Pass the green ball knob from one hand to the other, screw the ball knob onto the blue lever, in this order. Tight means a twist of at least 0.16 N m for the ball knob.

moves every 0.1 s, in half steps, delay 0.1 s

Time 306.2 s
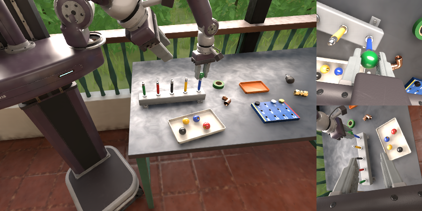C543 R506554364552577537510538408041e416475339 L547617423500600500598500519031e506504413

L500498504501610498500
L500498504503610499500
L500498504503610499500
L500498504503608499500
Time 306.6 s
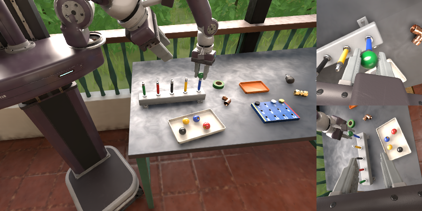C543 R506554364552577537510538408041e416475339 L547617423500600500580500440031e506504413

L500498504503610499500
L500498504503610499500
L500498504502610501500
L500498504503610499500
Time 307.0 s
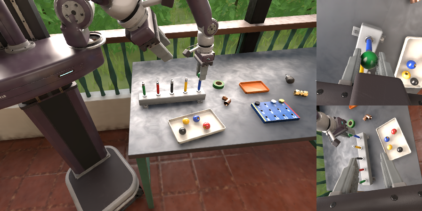C543 R506554364552577537510538408041e416475339 L547617424500600500510500400031e505504413

L500498504501610498500
L500498504501608498500
L500498504503610499500
L500498504503610499500
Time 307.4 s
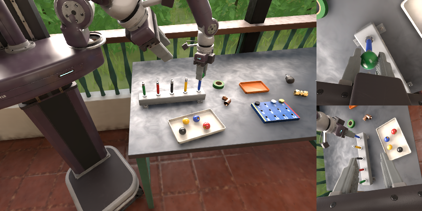C543 R506554364552577537510538408041e416475339 L547617424500600499433499426031e505504413

L500498504502610496500
L500498504502610496500
L500496504503610499500
L500496504503610499500
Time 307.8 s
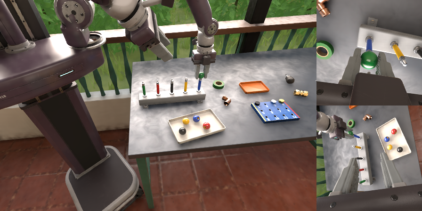C543 R506554364552577537510538408041e416475339 L547617424500600500400500499031e505504413

L500496504501610498500
L500496504501610498500
L498496504501596498508
L498496504501518498500
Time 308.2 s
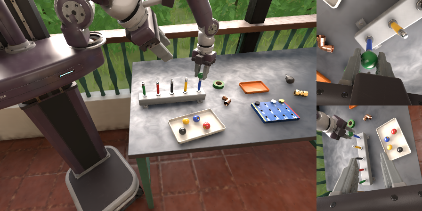C543 R506554364552577537510538408041e416475339 L547617424499600500432500574031e505505413

L498496504501436498500
L499496502501398498500
L498498499498390499500
L498498499498390499500
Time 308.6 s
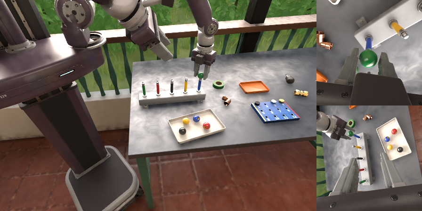C543 R506554365552577537510538408041e416475339 L547617424500600500415500553039e505504413

L498498499500392500500
L498496499500392500500
L496498500499390502500
L496498500497390501500
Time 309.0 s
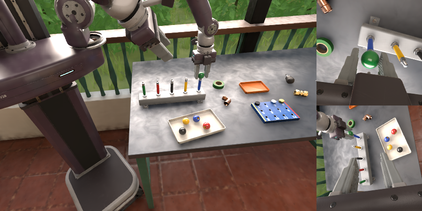C543 R506554364552577537510538408041e416475339 L547617424501600500403501474039e505504413

L497498501498392499500
L497496501500392500500
L496498500500390500500
L498498499500390500500
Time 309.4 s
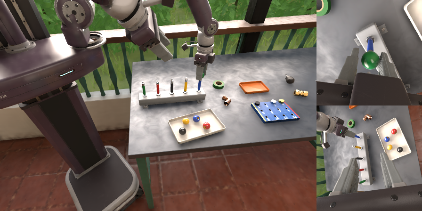C543 R506554364552577537510538408041e416475339 L547617424500600500455500411039e505504413

L498498499497392501500
L497498501498392499500
L497498501498390499500
L496496500498390499500
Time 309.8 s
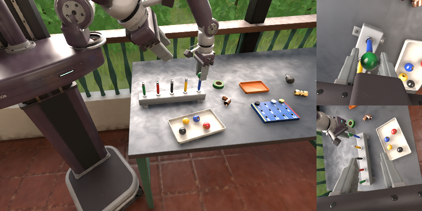C543 R506554364552577537510538408041e416475339 L547617424500600500536500407039e505504413

L496496500500392500500
L498498499499392502500
L498498499498392499500
L497498501498390499500
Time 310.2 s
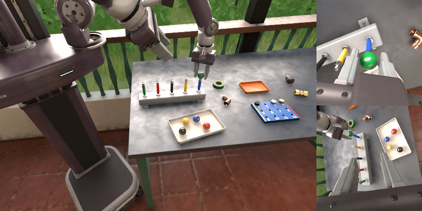C543 R506554364552577537510538408041e416475339 L547617424500600500593500464039e505505413

L497498501498392499500
L497498501500392500500
L497496501500392500500
L498496499500390500500
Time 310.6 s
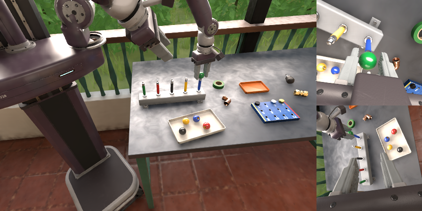C543 R506554364552577537510538408041e416475339 L547617424500600500590500544039e505505413

L498498499498392499500
L497498501498392499500
L497498501500400500500
L496498500500438500500
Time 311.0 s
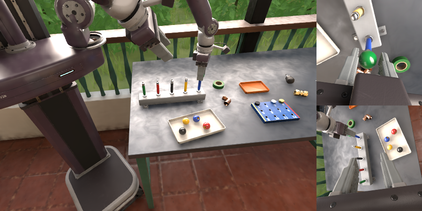C543 R506554364552577537510538408041e416475339 L547617424500600500527500596039e505505413

L496496498500478500500
L497496501
hold
hold
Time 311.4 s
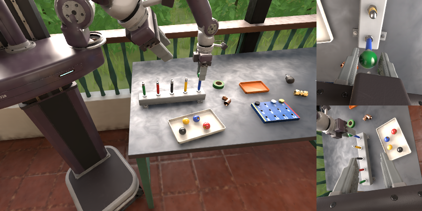C543 R506554364552577537510538408041e416475339 L547617424500600500499500600039e505504413

L498498499
L498498499500526500490
L497498501501570498500
L497498501501598498500
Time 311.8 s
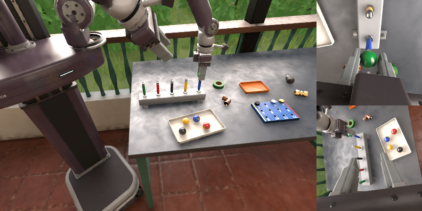C543 R506554364552577537510538408041e416475339 L547617424500600500515500599031e505505413

L498496504500608500500
Re502504501 L498496504500612500500e507498504
L498496504501610498497
L497496505501610498500
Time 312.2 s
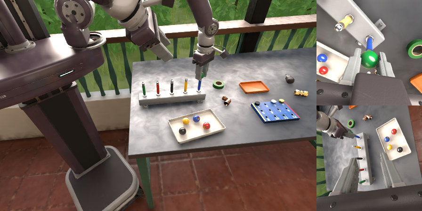C543 R506554364552577537510538408041e416475339 L547617423500600499582501557031e506504413

L497496505503610499500
L499496506503610499500
L500496504501610498500
L500496504501610498500
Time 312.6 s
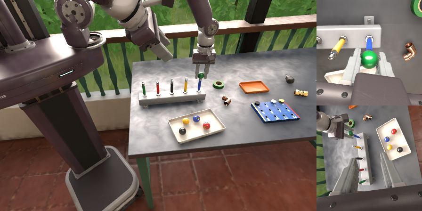C543 R506554364552577537510538408041e416475339 L547617423500600500598500478031e506504413

L500496504501610498500
L500496504503610499500
L500496504503610499500
L500496504501610498500
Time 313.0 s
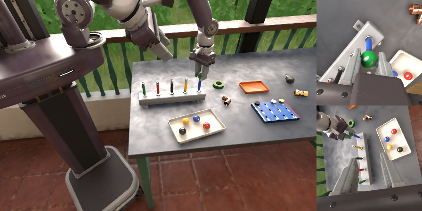C543 R506554364552577537510538408041e416475339 L547617423500600500549500413031e506504413

L500496504501608498500
L500496504503610499500
L500496504503610499500
L500496504501610498500
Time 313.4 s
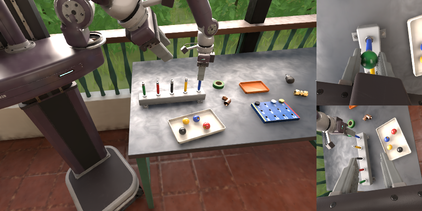C543 R506554364552577537510538408041e416475339 L547617424500600500469500405031e506504413

L501496503501610498500
L501496503502608496500
L501496503502610496500
L501496503503610499500
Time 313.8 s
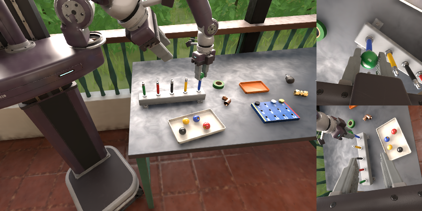C543 R506554364552577537510538408041e416475339 L547617424500600499409500459031e506504413

L501496503503610499500
L499496502502610496500
L499496502501610498500
L498496504501610498500
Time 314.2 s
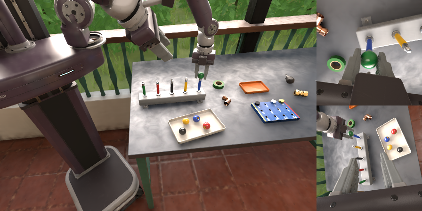C543 R506554364552577537510538408041e416475339 L547617424500600500409500541031e505504413

L498496504501608498500
L498496504501558498508
L498496504501470498500
L497496501500412500500
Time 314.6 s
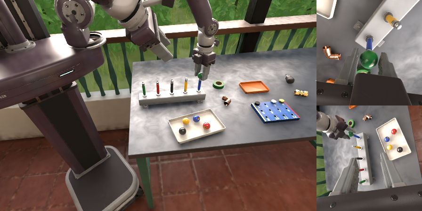C543 R506554364552577537510538408041e416475339 L547617424500600500442500581039e505504413

L498496499500394500500
L498498499500390500500
L498498499498390499500
L497498501498392499500
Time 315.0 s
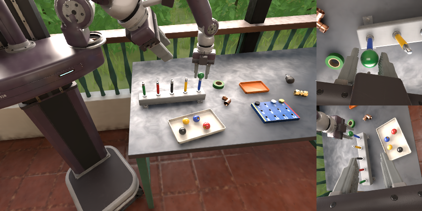C543 R506554364552577537510538408041e416475339 L547617424500600500401500514039e505504413

L496496500499392502500
L496496500499392502500
L497498501500390500500
L497498501500392500500
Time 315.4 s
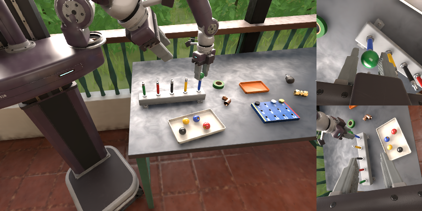C543 R506554364552577537510538408041e416475339 L547617424500600500422500437039e505504413

L498498499498390499500
L498498499498390499500
L496498500500392500500
L496498500500392500500
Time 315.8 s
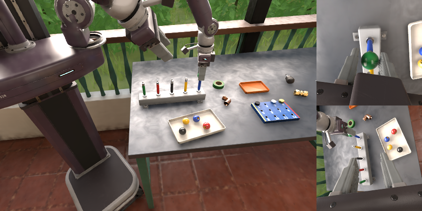C543 R506554364552577537510538408041e416475339 L547617424500600500495500400039e505504413

L497498501498392499500
L497496501498392499500
L496496500497392501500
L496498498497392501500
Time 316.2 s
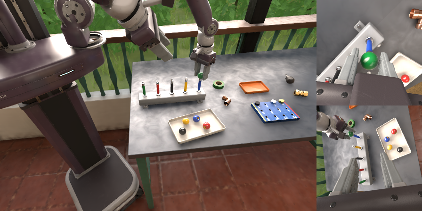C543 R506554364552577537510538408041e416475339 L547617424500600500570500429039e505504413

L498498499500392500500
L497498501500392500500
L497498501498390499500
L497498501498390499500
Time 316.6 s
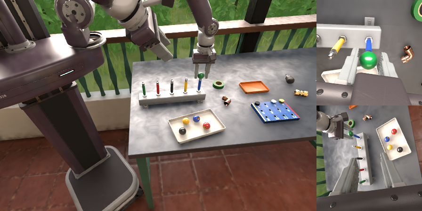C543 R506554364552577537510538408041e416475339 L547617424500600500600500504039e505504413

L497496501500392500500
L498496499500392500500
L498498499500392500500
L497498501500392500500
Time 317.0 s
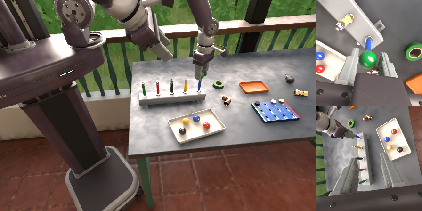C543 R506554364552577537510538408041e416475339 L547617424500600500564500577039e505504413

L497498501500390500500
L498496499500416500500
L498496499500462500500
hold
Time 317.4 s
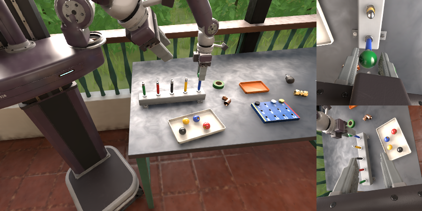C543 R506554364552577537510538408041e416475339 L547617424500600500501500600039e505505413

L497498501
hold
hold
L497498501501546498490
L497498501501592498500
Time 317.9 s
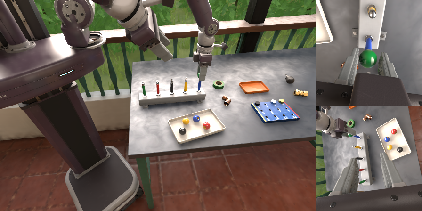C543 R506554364552577537510538408041e416475339 L547617424500600500505500600037e505505413

L496498503500608500500
L498498504500608500500
L498498504501610498497
L497498505501610498500
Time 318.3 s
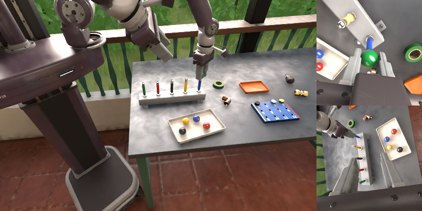C543 R506554364552577537510538408041e416475339 L547617423500600500575500566031e505505413

Re502504501 L497498505503610499500e507498504
L499498506503610499500
L499496506501612498500
L499496506501610498500
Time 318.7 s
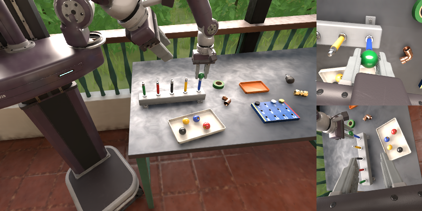C543 R506554364552577537510538408041e416475339 L547617423500600500599500488031e506504413

L500496504503610499500
L500496504503610499500
L500496504503608499500
L498496504503610499500
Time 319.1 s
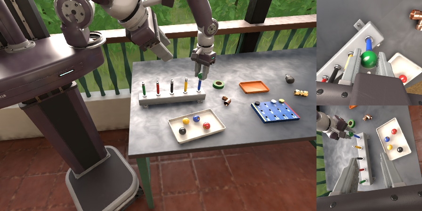C543 R506554364552577537510538408041e416475339 L547617424500600500558500418031e506504413

L498496504503610499500
L498496504503610499500
L498496504503612499500
L498496504502610501500
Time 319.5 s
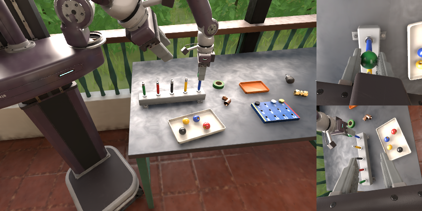C543 R506554364552577537510538408041e415475339 L547617423500600500478500402031e506504413

L498496504502608501500
L498496504501608498500
L498496504501610498500
L499496506503610499500
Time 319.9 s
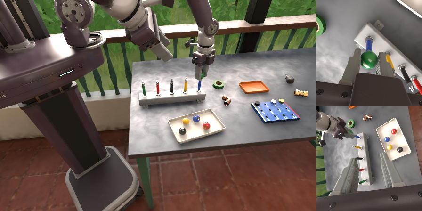C543 R506554364552577537510538408041e415475339 L547617423500600499414500450031e506504413

L499496506503612499500
L500496504502612496500
L500496504502610496500
L500496504501610498500
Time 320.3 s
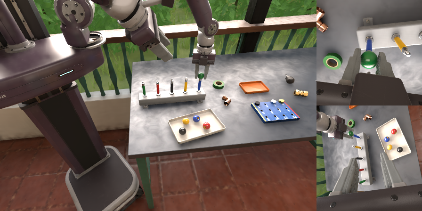C543 R506554364552577537510538408041e415475339 L547617423500600500405500531031e506504413

L500496504501610498500
L500496504501594498508
L500496504503518499500
L500496504501436498500
